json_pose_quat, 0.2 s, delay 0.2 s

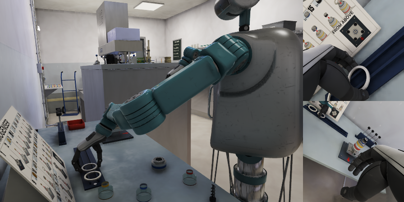R 421 -129 258, 0 0 -100, 70 71 0, 38, tips 14 20 124, 24 73 125, 7 73 125. L 497 422 22, 0 0 -100, -49 -87 -1, 53, tips 15 -12 125, 24 -80 126, 7 -79 126. Base. Camera -110 865 393, 56 -81 -18, -82 -57 -3
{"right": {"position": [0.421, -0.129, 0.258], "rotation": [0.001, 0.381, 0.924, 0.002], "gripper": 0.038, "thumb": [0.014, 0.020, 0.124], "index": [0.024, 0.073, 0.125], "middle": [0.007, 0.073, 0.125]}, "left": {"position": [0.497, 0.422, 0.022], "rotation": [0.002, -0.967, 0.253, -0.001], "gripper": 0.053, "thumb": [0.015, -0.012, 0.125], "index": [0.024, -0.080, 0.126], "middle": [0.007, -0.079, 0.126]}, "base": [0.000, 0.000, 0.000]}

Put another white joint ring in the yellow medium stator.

{"right": {"position": [0.421, -0.128, 0.258], "thumb": [0.015, 0.020, 0.124]}, "left": {"gripper": 0.037, "thumb": [0.016, -0.021, 0.124], "index": [0.023, -0.078, 0.125], "middle": [0.007, -0.076, 0.124]}}
